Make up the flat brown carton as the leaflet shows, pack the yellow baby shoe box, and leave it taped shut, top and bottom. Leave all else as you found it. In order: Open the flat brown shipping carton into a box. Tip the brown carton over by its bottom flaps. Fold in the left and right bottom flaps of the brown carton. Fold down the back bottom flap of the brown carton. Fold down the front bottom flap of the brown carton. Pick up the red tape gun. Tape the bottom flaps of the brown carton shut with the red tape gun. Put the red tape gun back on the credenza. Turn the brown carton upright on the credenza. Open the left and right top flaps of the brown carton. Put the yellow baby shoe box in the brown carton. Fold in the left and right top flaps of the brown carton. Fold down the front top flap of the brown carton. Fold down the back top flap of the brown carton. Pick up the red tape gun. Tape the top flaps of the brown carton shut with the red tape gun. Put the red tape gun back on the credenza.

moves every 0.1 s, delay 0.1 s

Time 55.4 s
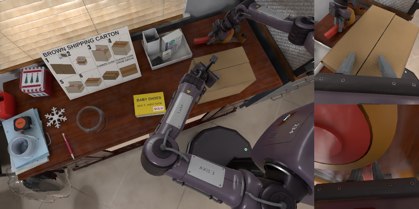C574 R576767428450586491517500401022e647672376 L566718356552569550569501428056e503640256

hold
R500484498
R500468498e517484507
R501457499501501501500
R500454499502501502500
R493459510504503507500
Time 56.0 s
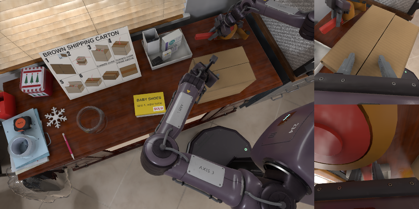C574 R576753428449585492516501401022e656667378 L566718356552569550569501428056e503640256

R486467522505505512500
R484472528506506514500
R483472530507506514500
R484472530508507514500
R485473528507507513500
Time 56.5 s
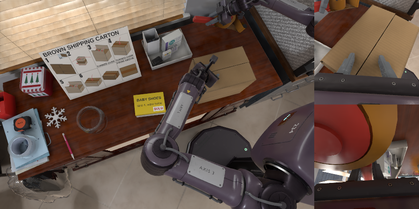C574 R568737441429570506504513401022e662665378 L566718356552569550569501428056e503640256

R491483517504504508500
R497493504502501502500
hold
hold
hold
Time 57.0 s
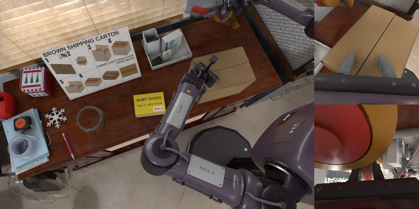C574 R565731448422562513498518402022e662666378 L566718356552569550569501428056e503640256

hold
R500498498501500498500
B500501498
R501498498 L500503498499499500500 B500502496
L500503498499498500500 B500504495
L500503498 B500505493
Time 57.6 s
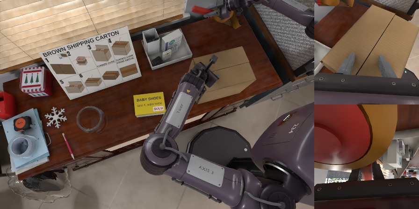C574 R566731448423562514497518402022e662666377 L566718356552569550569500428056e502640256

L499502498499498500500 B500506491
L498502498499497500500 B500507490
L498502499500497500500 B499508489
L498502499500497500500 B499509487
L498502498499497501500 B500510485
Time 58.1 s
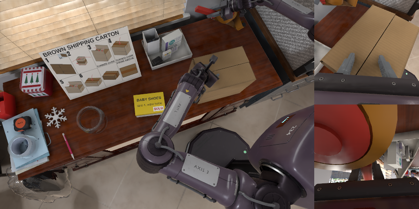C574 R570731447424562517494518402022e664666374 L566718356552569550569501428056e500641257

L497502498499497501500 B500511484
L497503499499496500500 B500512483
L496503499499495500500 B499513481
R500498498 L496502499499496500500 B499514480
L496502499499496500500 B500514479
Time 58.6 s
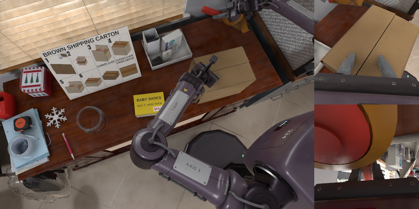C574 R579731446425562522487518403022e667666366 L566718356551570550569501428056e495641260

L496502499499495500500 B500515479
L496502500499495500500 B499515478
L495502500499495500500 B499515477
L496502500500495500500 B500516477
L496502500500495500500 B500516477
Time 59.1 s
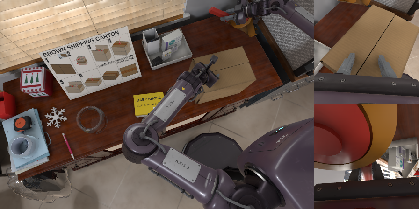C574 R590731443427562528479519404022e670666356 L566718356552569550569500428056e489641264

L495503500499495500500 B500516477
L495503500499495501500 B500516476
L495502499499495501500 B499516476
L495502500499495500500 B499516477
L496502499499495500500 B500516477
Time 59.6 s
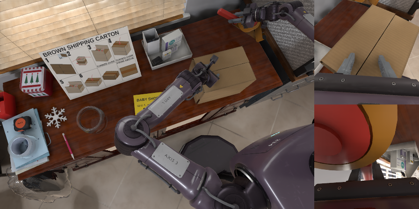C574 R600731439430562535470518406022e673666346 L567718356552570550569501428056e483642269

L495502499499495500500 B500516477
L495503500499495500500 B499515478
L495503499499495500500 B499514480
L496502499499496500500 B500514480
L496502499499496500500 B500513481
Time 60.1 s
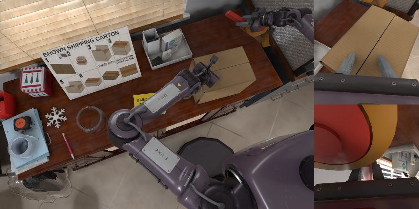C574 R610731435433562541462518409022e674666335 L567718356552569550569500428056e478642274

L495502499500496500500 B500512482
L496503499500496501500 B500511483
L496503499499496501500 B500511484
L497502499499497500500 B499510486
L497502499499498500500 B499509487
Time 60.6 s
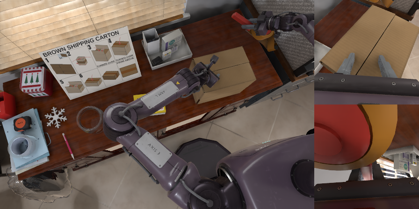C574 R618731430436562545456518412022e675666325 L567718356552569550569501428056e474643279

L497502498499498500500 B500508489
L498502498499497500500 B500506491
L498503498 B500505492
L498503498 B500504494
L499502498499499501500 B500503496
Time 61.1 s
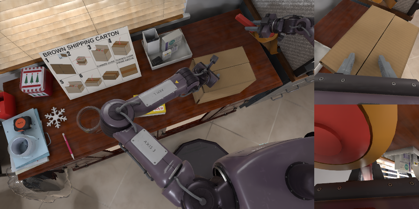C574 R622731428438562548453518414022e675666322 L567718356552569550569500428056e472643281

B500502497
hold
hold
R500495497501500500500 L499499499500500500500
R501483489505503503500
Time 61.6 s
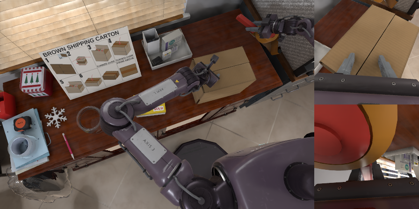C574 R622731428438562548452519414022e675666321 L567718356552570550569500428056e472643282

R502469481510505506500
R503460476512506508500
R503458476513505510500
R502459476513505510500
R502460476513506510500
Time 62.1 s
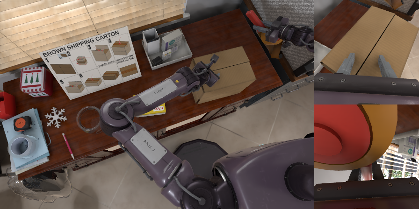C574 R624713417436541565440526424022e692665304 L567718356552569550569501428056e472643282

R502460477513506509500
R502459477513505509500
R503458477513505510500
R504460476513506510500
R504460476514506510500
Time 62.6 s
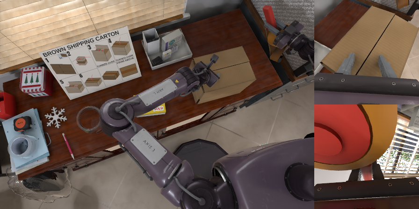C574 R626692405439512578427530439022e703653290 L567718356552569550569501427056e472643282

R504459476514506509500
R504458476513506509500
R504459475513506510500
R504459475514506510500
R505460476514506510500
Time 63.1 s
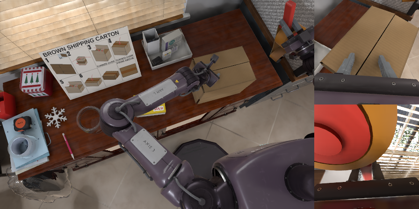C574 R629670391450481584415527455022e705642285 L567718356552569550569501427056e472643282

R505462477513506510500
R506467478512506510500
R509475482510505511500 L499503498
R511485486507504512500
R513497492504503513500 L499504497
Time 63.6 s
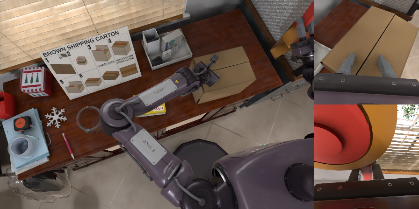C574 R634653380466455583406515470022e706642285 L567718356552569550569501427056e472643282

R516508497502503514500 L499505497
R519518501499502515500 L499506497
R520525505497501516500 L499505497
R521528506496500516500 L499505497
R521529507496500516500 L499506497
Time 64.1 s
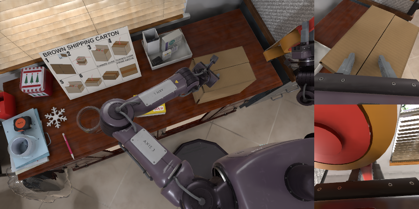C574 R644662380483449584405487473022e704654287 L567718356552569550569501428056e472643282

R521529507496501516500 L499506497
R521529507496501517500e494527496 L498506497498500501500
R521529506495500517500e494527492 L498507497
R521530506495500516500e495525489 L498507496
R520530507495500516500e493526489 L498508496
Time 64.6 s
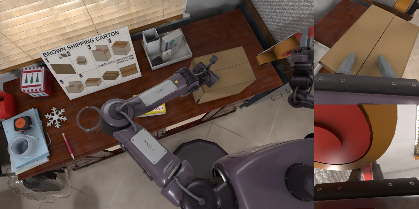C574 R658682385500455589416452476022e701670284 L567719356552569550569500427056e472644282

R518530506495500516500e492526488 L498509497
R509529503496500514500e489529487
R498528500496500512500e486532486 L498510496
R490521497497500509500e486528487
R487511496498500505500e487522489
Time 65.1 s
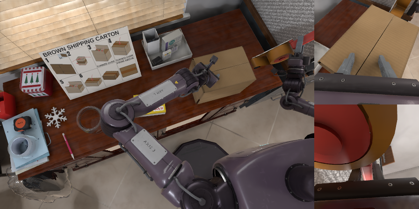C574 R662697387510462592429432480022e696682278 L567719356553569550569500427056e472644282

R487504496e490516492
R488500496500500502500e492512495
R492499498
hold
hold
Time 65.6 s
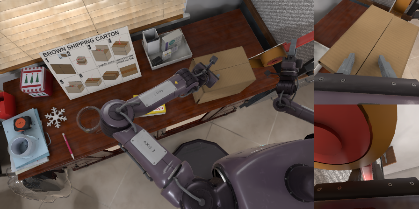C574 R657699385512463592431430481022e692690274 L567719356553569550569500427056e472644282

R499498499
R498497499
R497493498e499501497 L497510496
R495488498e499502493 L496510496
R494485498e501501495 L495510496
R493484498500499502500e503498499 L495510495
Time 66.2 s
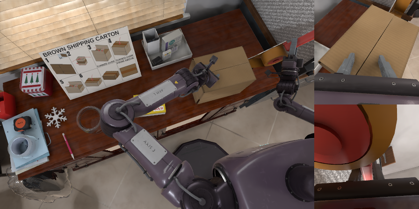C574 R656697385512463592430431481022e692690272 L567719356553569550569500427056e471644282

R492484498500499502500e503496502
R492485497500499502500 L496510496
R492485497500499501500
R491485497500500500500
R491485497501500500500
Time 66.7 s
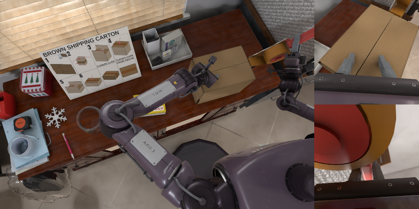C574 R654688385510461592427435480022e694687273 L566719356553569550569500427056e471644281

R490485497501499500500
R488485496501499498500
R486485496501500497500
R484485495501500496500
R483487495501500495500
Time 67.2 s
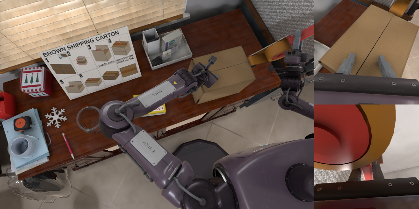C574 R650681383506458590422442478022e696685274 L566719356553569550569500427056e471644281

R481488495502499493500
R477489494502499491500
R475491493503500489500
R475491493503500488500
R476491493503499487500
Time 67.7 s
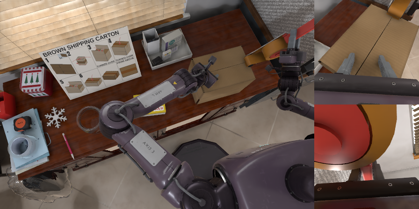C574 R639674380500453588414455476022e694686275 L566719356553569550569500427056e471644281

R477491494503500486500e501497507
R476492493504500486500e500498507
R476492493504500486500
R475494493503500486500
R473496493503500486500
